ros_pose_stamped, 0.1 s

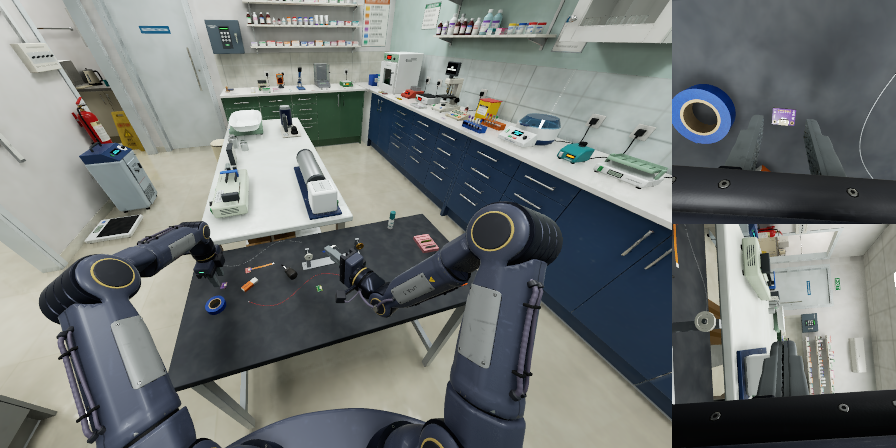R 536 -30 1036, 80 60 0, -1 0 100, 0. L 597 372 866, 0 0 -100, 100 -1 0, 38. Base. Camera 58 -7 1540, 77 -7 -64, -9 -100 0
right_pose: {position: {x: 0.5358, y: -0.0302, z: 1.0357}, orientation: {x: 0.314, y: 0.632, z: 0.632, w: 0.319}}
right_gripper: {position: 0.0000}
left_pose: {position: {x: 0.5966, y: 0.3718, z: 0.8660}, orientation: {x: -0.711, y: -0.703, z: -0.001, w: 0.001}}
left_gripper: {position: 0.0381}
base: {forward: 0.0000, left: 0.0000, turn_left: 0.000}

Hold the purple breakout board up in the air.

right_pose: {position: {x: 0.5359, y: -0.0303, z: 1.0357}, orientation: {x: 0.314, y: 0.632, z: 0.632, w: 0.319}}
left_pose: {position: {x: 0.5965, y: 0.3726, z: 0.8534}, orientation: {x: -0.711, y: -0.703, z: -0.001, w: 0.002}}
base: {forward: -0.0001, left: 0.0000, turn_left: 0.000}
